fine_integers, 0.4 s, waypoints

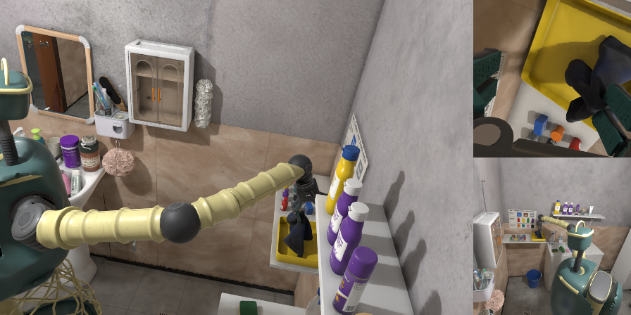R 952 -620 1183, 36 -25 -90, -73 52 -44, 112. Base. Camera 14 -1268 2110, 52 65 -55, 82 -57 11
95157,-61992,118332,-13200,25561,-5852,11165,0,0,0

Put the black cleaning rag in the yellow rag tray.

95271,-61828,118332,-13272,25432,-5838,11114,11,8,-1
